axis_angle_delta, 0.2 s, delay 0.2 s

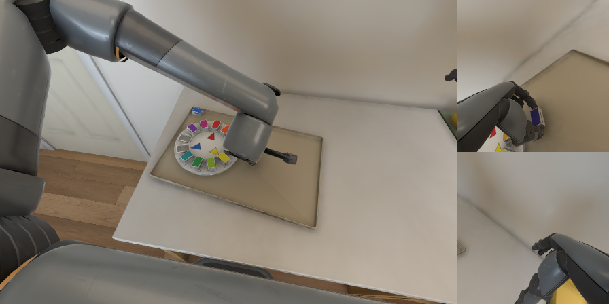R 519 -418 1025, 0 0 -100, 100 0 0, 96, tips 17 -13 122, 29 106 123, 6 107 125, -18 107 121. L 447 -8 811, 1 0 -100, -100 6 -1, 17, tips 17 -23 123, 25 -68 125, 6 -44 71, -13 -41 64. Camera 122 12 1276, 56 10 -82, 17 -99 0

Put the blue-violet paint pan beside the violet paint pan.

right position: 0.0 0.0 0.0
left position: 0.5 4.0 2.7; rotation: 0.00 0.00 1.00 17.3; gripper: 0.2; thumb: 0.1 -0.7 -0.1; index: 0.0 0.7 -0.2; middle: 0.0 0.0 -0.4; ring: 0.0 -0.1 -0.4
